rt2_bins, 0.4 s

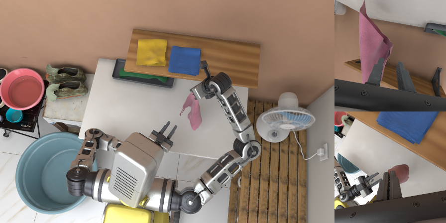R 484 -181 1183, 21 39 -90, 71 -69 -13, 2. L 387 -95 938, 90 -41 -14, 41 91 -1, 28. Base. Camera -19 -168 2320, 32 7 -94, 16 -99 -2

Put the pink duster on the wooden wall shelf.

0 128 128 128 128 128 128 246 135 113 121 121 109 153 197 128 128 128
